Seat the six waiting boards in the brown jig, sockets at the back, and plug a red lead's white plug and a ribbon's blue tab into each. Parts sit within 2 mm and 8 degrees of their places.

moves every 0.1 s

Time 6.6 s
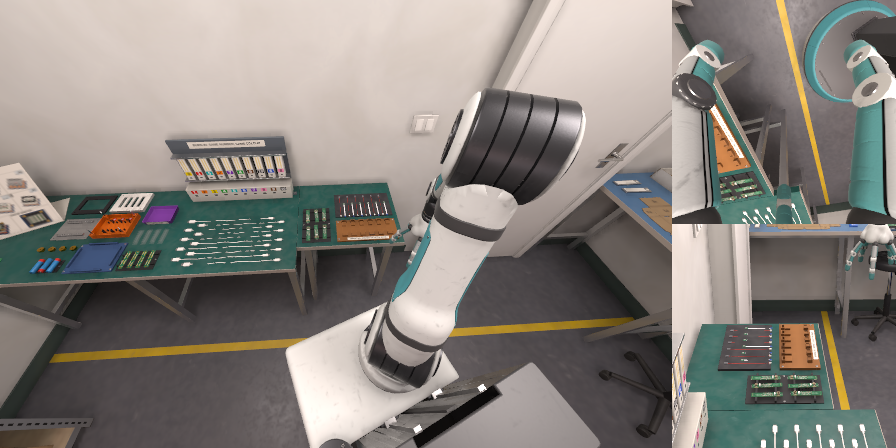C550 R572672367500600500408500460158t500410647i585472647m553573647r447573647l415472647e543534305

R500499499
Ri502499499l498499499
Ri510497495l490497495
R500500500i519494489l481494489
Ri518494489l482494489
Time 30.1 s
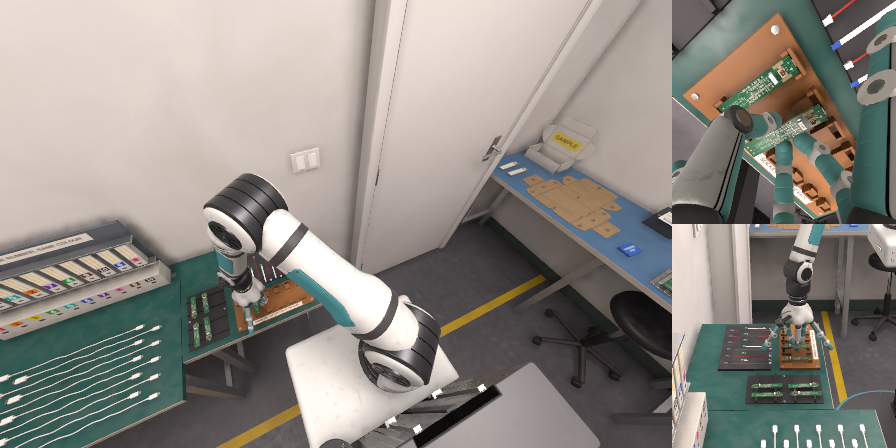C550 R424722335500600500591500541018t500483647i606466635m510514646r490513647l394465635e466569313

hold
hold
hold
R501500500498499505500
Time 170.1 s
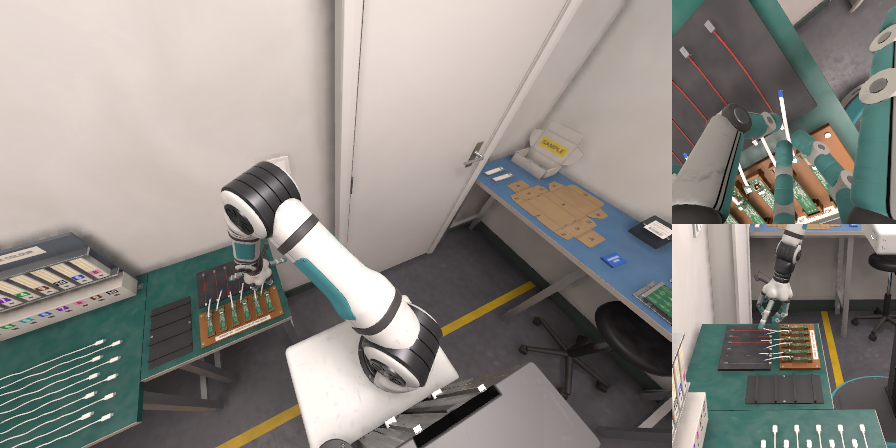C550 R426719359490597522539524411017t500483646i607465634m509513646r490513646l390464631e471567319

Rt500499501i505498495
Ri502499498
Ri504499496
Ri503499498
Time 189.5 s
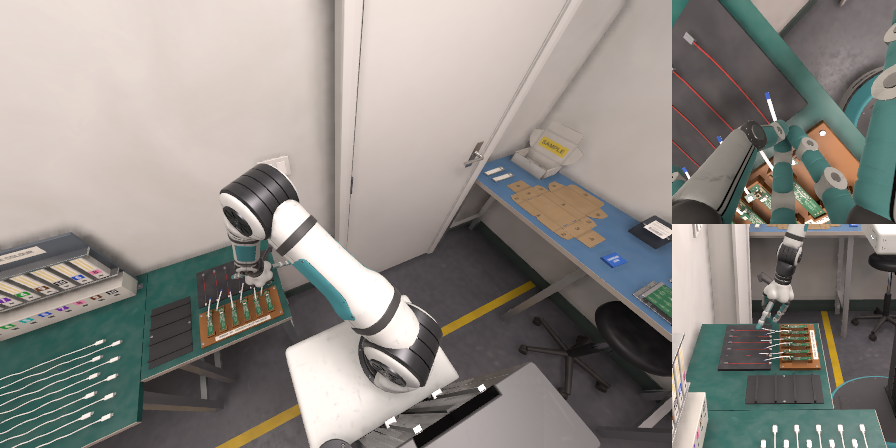C550 R428720359493597523528524407000t500494647i613463629m507506651r494506651l388464630e470568319

R501493500t500506497i495502505m494494494r507493495l503501503
R501493499t500505498i494502505m495497495r506495496l504501503
R502495499i494502505
Rl501500501
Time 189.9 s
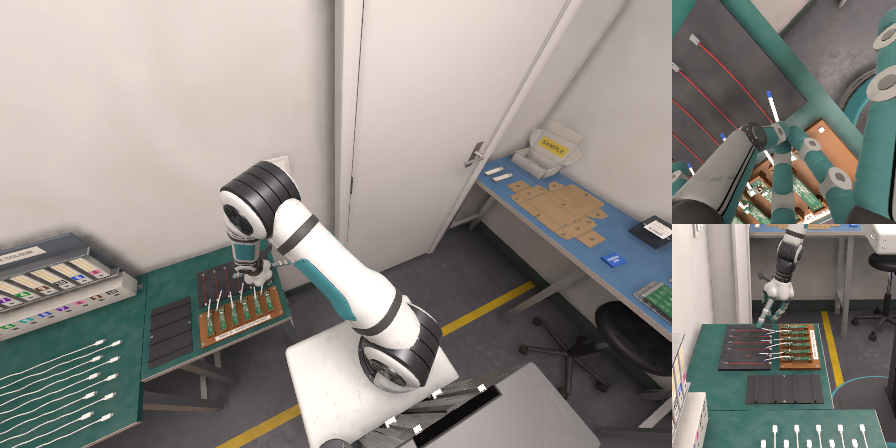C550 R428718359493597523528524407000t500495646i606465635m507506648r494506650l393465634e471567318

R501499500i496502503l504501503
Ri496501503
Ri497501502l502501501
R498500498502502501500t500500499i501500500m497498497r504498497l498500498
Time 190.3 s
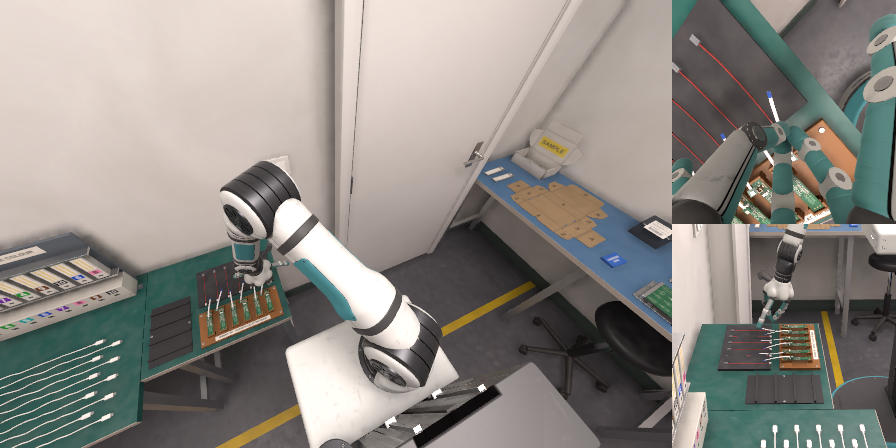C550 R427718359493597523527524407000t500495646i602467638m507506648r494506650l396466637e471567318

R494502497504504501500t500492500i506498495m501504498r499504498l494498495
R491503496504505501500t500486500i509497492m504509498r494511497l492497494
R491502496504506501500t500486501i507498493m504509499r492514500l493498495
R495501497503504501500i508497492m504507500r495508498
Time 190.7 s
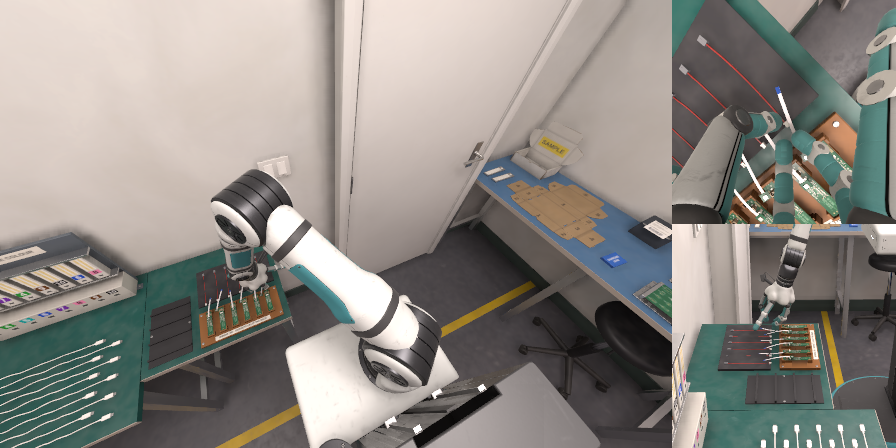C550 R424719358494596529520530407017t500483646i607465634m509513646r490513648l388464630e468569315

Rt500497500r498503499
Rl499500499
Ri504499496l498499498
hold
R501504499
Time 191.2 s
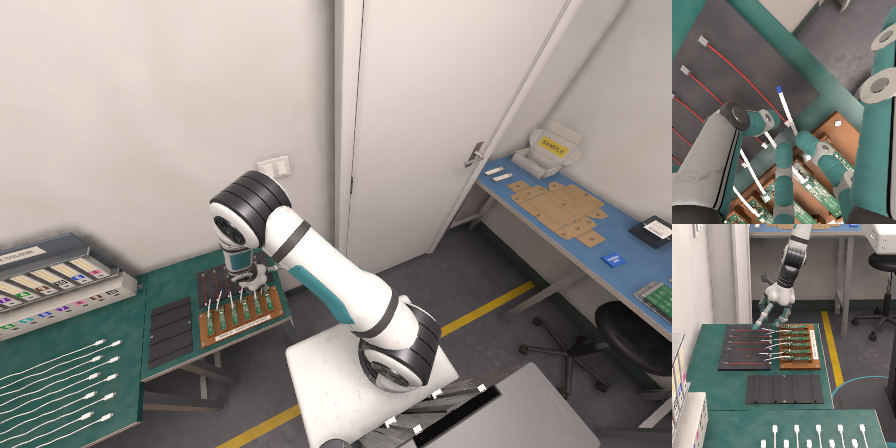C550 R423720357494595530519531407024t500480646i610464632m512516646r488516647l388464630e468569315

R501509499l500500499
R501512500
R502512500
R502509500
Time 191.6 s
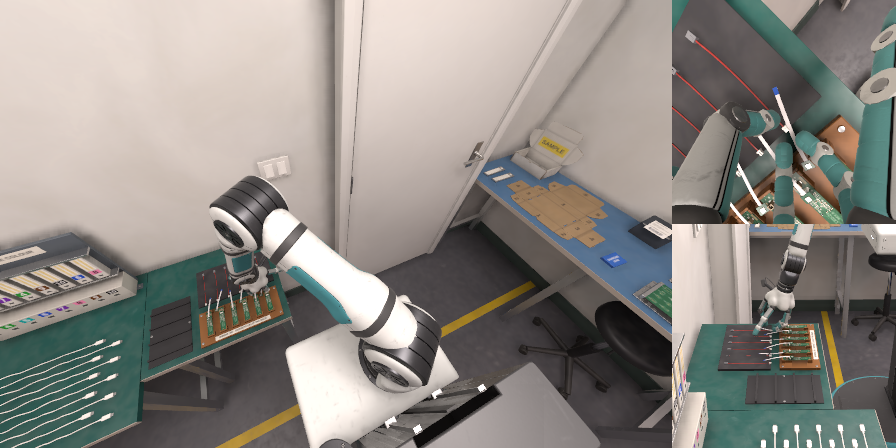C550 R423724357494595530519531407024t500480646i610465632m512516646r488516647l388464629e466573316

R502507499l500500501
R501508500
R501508500t500501500i503499497m501507504r501499500l500500501
R502506498t500504500m500505504r502497500
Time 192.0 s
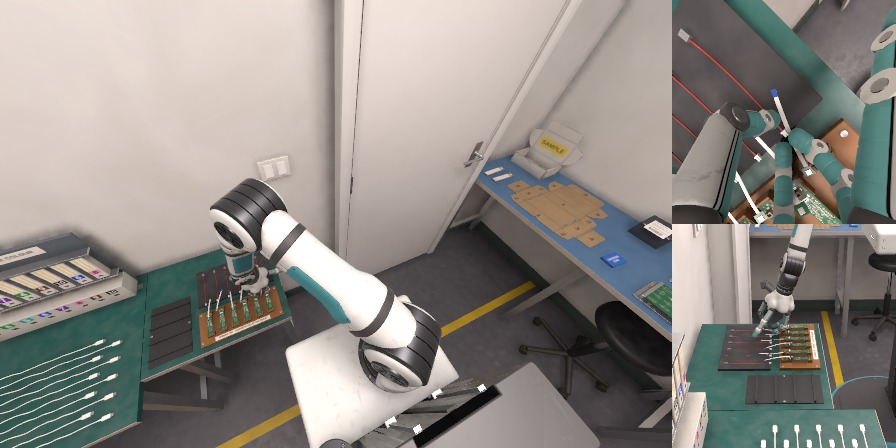C550 R423727358494595530519530407017t500480646i609465632m509507643r488515646l387463629e465575317

R503504495t500502499i502499498m501507503r502499499l501500501
Rt500502499i501500499m501507503r502499499l502500501
Rt500502499i501500499m500508503r502500499l502501502
R502501497i500500499r502501501
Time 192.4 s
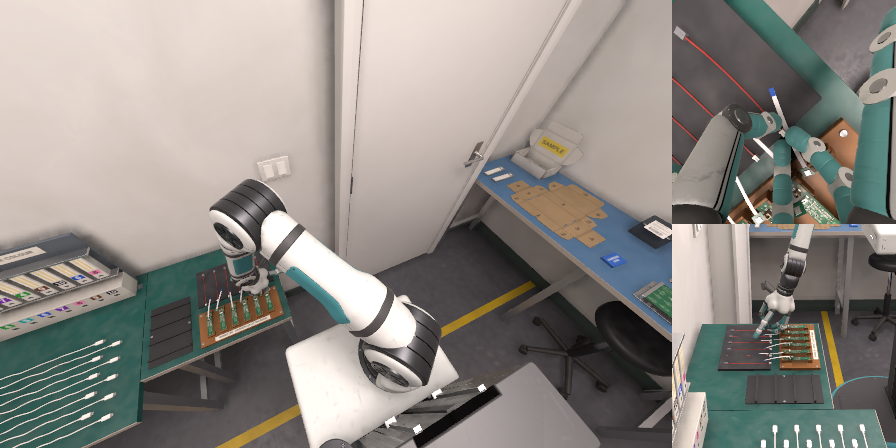C550 R423727357494595530519530407011t500483646i608465634m508503642r490511645l390464632e464575317

R502499497l504501503
R502496497501505501500i502499498l501500501
R502493497501510501500l501500501
R502494498500508500500t500499501i508497493r499501501l495499495
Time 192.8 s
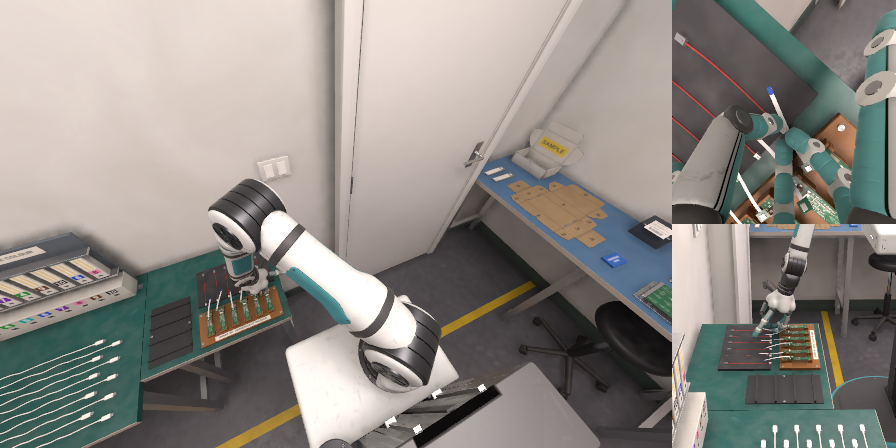C550 R424726357495595530515531406010t500485645i605466636m507505642r491512646l392465633e465574316

R502497499500504500500i507498494m502509504l496499496
Ri507498494m503509504
Ri503499497m503509504l498499498
Rm503509505
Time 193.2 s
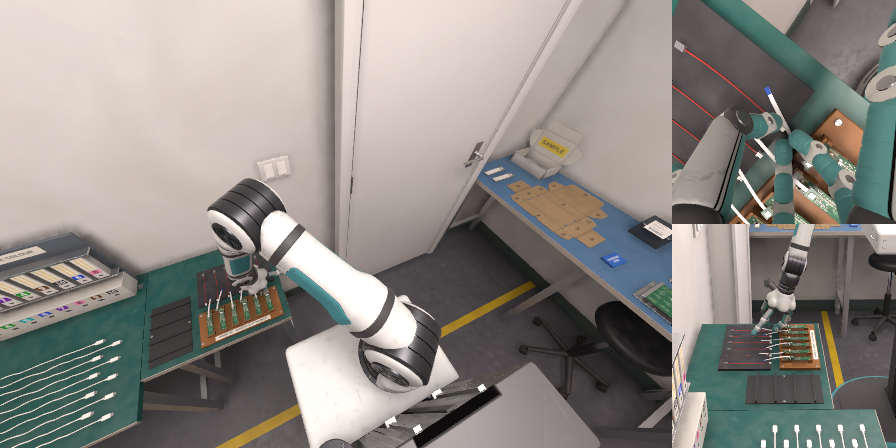C550 R424725357497595531509531405014t500484646i612464630m508510645r490512647l391465633e465573316

hold
Rm503508504l496499496
Rm503508503
hold
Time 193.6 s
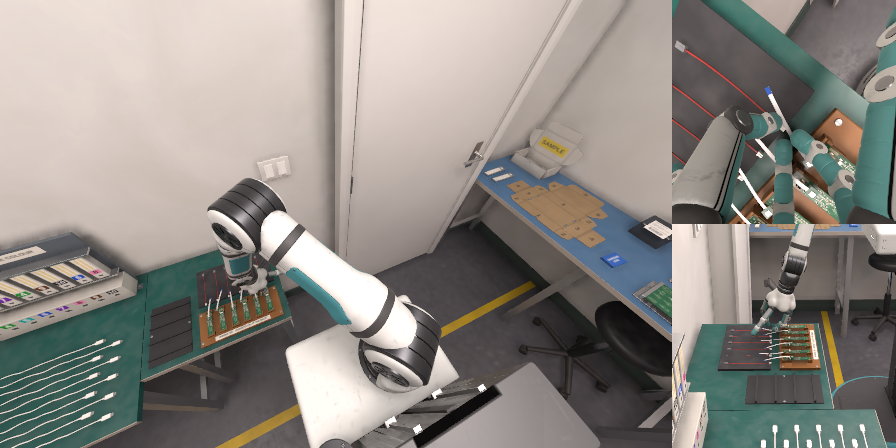C550 R424725357497595530509531405015t500483646i611464631m509512647r490512647l391464632e465573316

R502499500t500497500m505511503r498503500
R502493500t500495500m508514502r497505500
R502487500499505500500t500495500m508514502r497505500
R502485500496513500500m507511501
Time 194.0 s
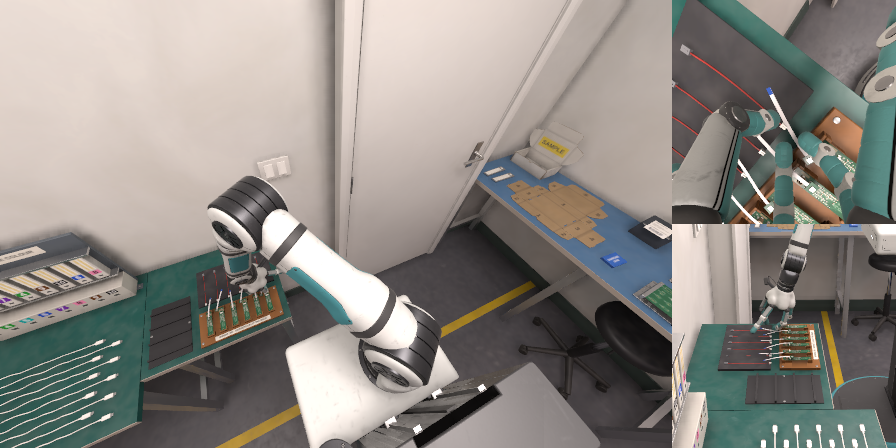C550 R424723357497595530508530405026t500480646i611464631m513520648r489515647l391465632e466571315

R500485500493518501500m502502500
R500485500492520501500m497494498
R500486501492526501500m496492498
R501488502492537503500
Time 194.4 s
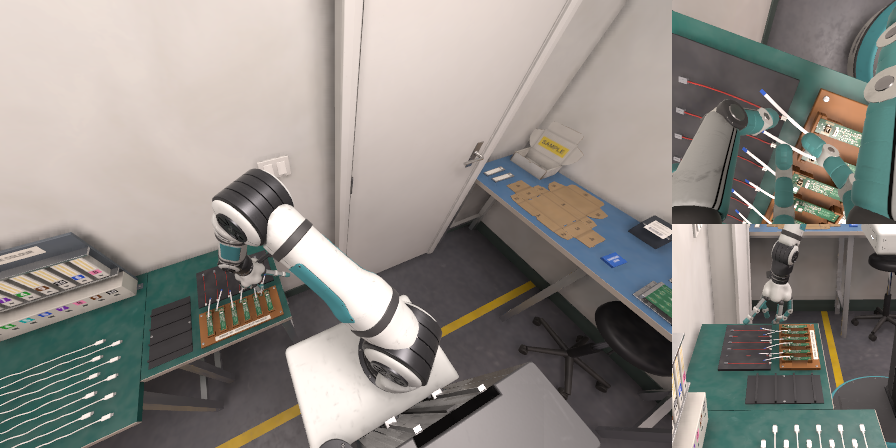C550 R424716357505598519474519405030t500478646i611464631m515521647r487518647l391465632e469569316

R501491502493545504500
R501494502495547503500
R501496502496547503500
R502497502497547504500
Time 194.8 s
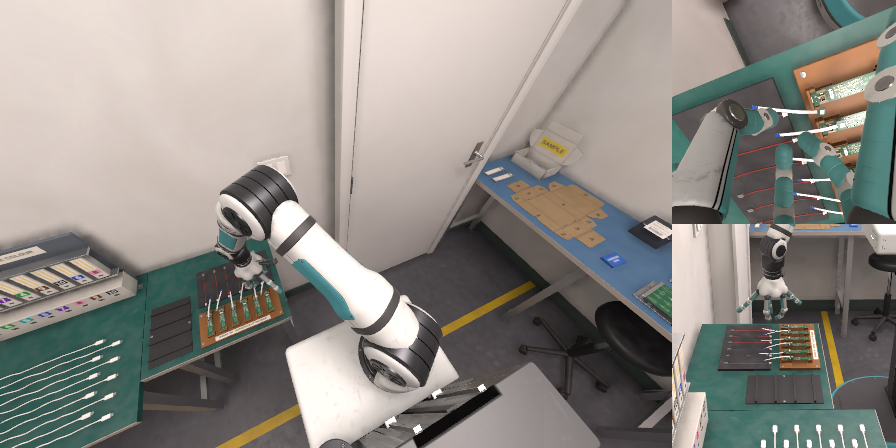C550 R424714357508599507423510438029t500478646i611464631m513519647r487518647l391465632e470569319

R502497502499547504500
R502498502500547504500
R501499502500547504500
R502500501500547504500
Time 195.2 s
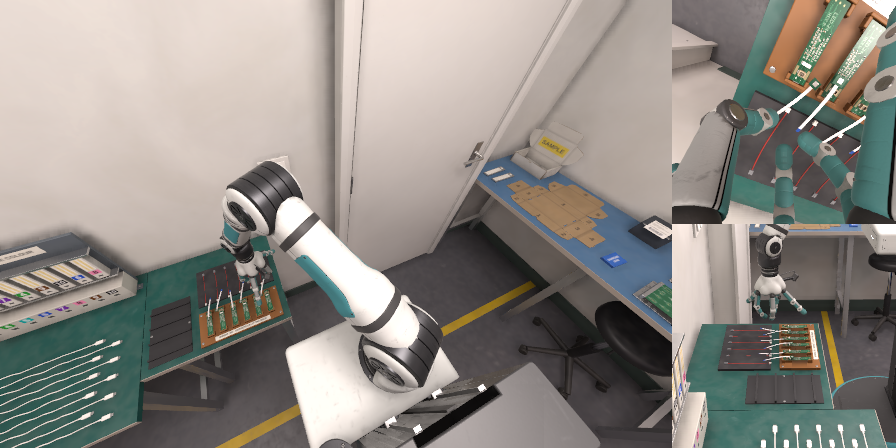C550 R424713358503600500401503515028t500478646i611464631m513518647r487518647l391465632e472569322

R502501501501547505500
R502503502503547505500
R502505502504545504500
R501506501504540504500
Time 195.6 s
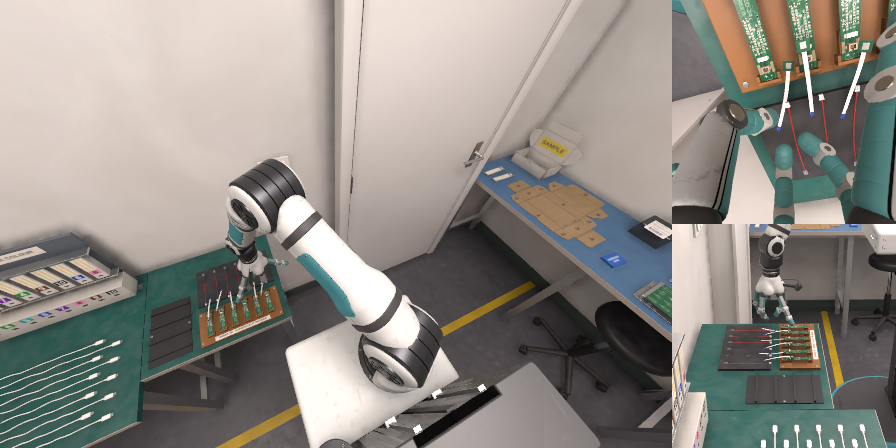C550 R424715359498600504435496576028t500478646i611464631m513518647r487518647l391465632e473568322

R501507500505536503500
R501507500505533502500
R500507501505532502500
R501507501505531502500
